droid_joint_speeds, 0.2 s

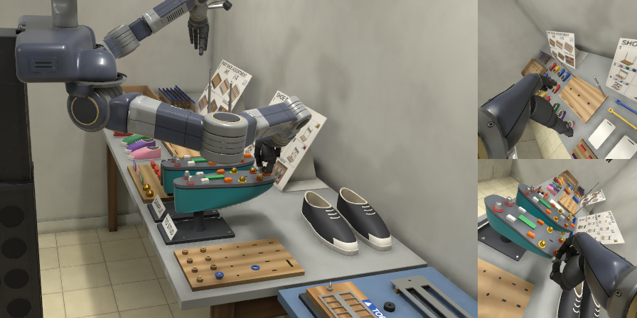R joints 36 85 -90 69 122 -68 -66, 536 -95 199, 0 7 -100, -2 100 7, 1, tips 18 34 106, 19 55 108, 7 44 65, -10 42 58, -21 41 52. L joints 56 100 -56 54 43 -104 53, 539 558 429, -1 0 -100, -34 -94 0, 96, tips 15 12 123, 21 -106 124, 4 -106 125, -13 -107 122, -28 -104 102. Torso joints 644. Base. Camera -43 -1451 753, 33 88 -33, 94 -33 6

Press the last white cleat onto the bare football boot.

[-0.35, 0.06, -0.11, 0.17, -0.03, 0.38, 0.42, 1.00, 0.001, -0.006, 0.004, 0.000, 0.003, 0.005, 0.000, -0.003, 0.008, 0.001, -0.004, 0.006, 0.002, -0.003, 0.005, 0.00, 0.01, 0.00, 0.01, 0.00, -0.01, 0.00, 0.00, 0.000, 0.000, 0.000, 0.000, 0.000, 0.000, 0.000, 0.000, 0.000, 0.000, 0.000, 0.000, 0.000, 0.000, 0.000, -0.003, 0.000, 0.000, 0.00]
